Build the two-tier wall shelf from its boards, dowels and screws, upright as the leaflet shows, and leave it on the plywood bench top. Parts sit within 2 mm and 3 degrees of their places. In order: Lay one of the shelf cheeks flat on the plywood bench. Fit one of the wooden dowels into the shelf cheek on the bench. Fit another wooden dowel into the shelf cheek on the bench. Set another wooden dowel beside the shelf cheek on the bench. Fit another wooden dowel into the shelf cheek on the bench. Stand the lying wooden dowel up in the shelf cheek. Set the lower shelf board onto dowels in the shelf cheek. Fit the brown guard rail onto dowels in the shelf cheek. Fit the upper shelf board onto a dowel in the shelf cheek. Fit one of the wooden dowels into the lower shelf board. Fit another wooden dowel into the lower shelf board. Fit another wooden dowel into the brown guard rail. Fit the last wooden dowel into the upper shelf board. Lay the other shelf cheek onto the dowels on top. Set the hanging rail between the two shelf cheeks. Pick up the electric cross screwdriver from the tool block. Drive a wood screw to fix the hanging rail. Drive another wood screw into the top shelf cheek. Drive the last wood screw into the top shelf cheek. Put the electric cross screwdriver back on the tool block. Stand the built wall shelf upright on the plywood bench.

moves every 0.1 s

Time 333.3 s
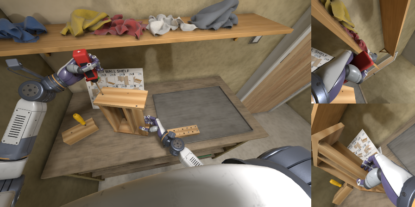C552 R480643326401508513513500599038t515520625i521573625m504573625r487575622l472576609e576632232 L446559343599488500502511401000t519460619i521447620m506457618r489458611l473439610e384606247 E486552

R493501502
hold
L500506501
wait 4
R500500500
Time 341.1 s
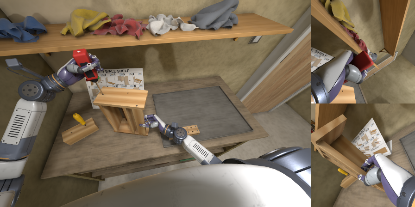C552 R480643326402509485485500599011t516534624i521560625m506560625r487558621l473555608e585631249 L446558343599488500502511401000t519460619i521447620m506457618r489458611l473439610e384606247 E486552

R499501500499494500500
hold
R499501500499495500500
hold
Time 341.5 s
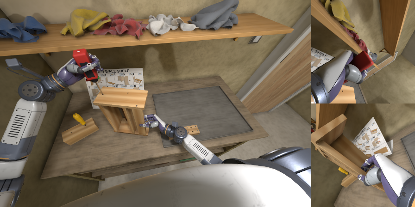C552 R480643326402509483483499599011t516534624i521560625m506561625r487558621l473554608e584631249 L446558343599488500502511401000t519460619i521447620m506457618r489458611l473439610e384606247 E486552

hold
R498501500498495500500
hold
hold
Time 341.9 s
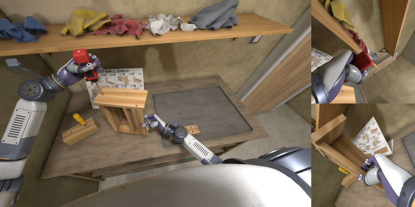C552 R480643326402509483482500598011t516534624i521560625m506561625r487558621l473554608e585631250 L446558343599488500502511401000t519460619i521447620m506457618r489458611l473439610e384606247 E486552

hold
R498501500499495500500t507555460i498470485l500499500
hold
hold
hold
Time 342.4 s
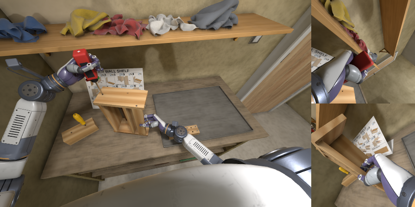C552 R480643326402509482482500598011t516534624i522560625m506561625r487558621l473554609e585631250 L446558343599488500502511401000t519460619i521447620m506457618r489458611l473439610e384606247 E486552

hold
hold
R498501500499495500500
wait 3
R498501500499495500500
